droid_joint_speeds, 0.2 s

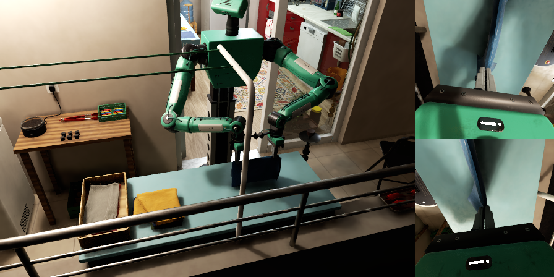R joints 45 25 -59 99 44 -99 -32, 574 -102 973, 13 -1 -99, 99 -1 13, 4. L joints 73 31 -95 100 64 -77 -18, 574 106 974, 13 1 -99, -99 1 -13, 2. Torso joints 808. Base. Camera 1773 -547 2013, -79 19 -58, 23 97 1

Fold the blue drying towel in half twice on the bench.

[0.00, 0.01, 0.00, 0.06, -0.01, -0.04, 0.03, 0.95, 0.00, 0.03, 0.01, 0.06, -0.02, 0.00, 0.03, 1.00, 0.000, 0.000, 0.000, 0.00]
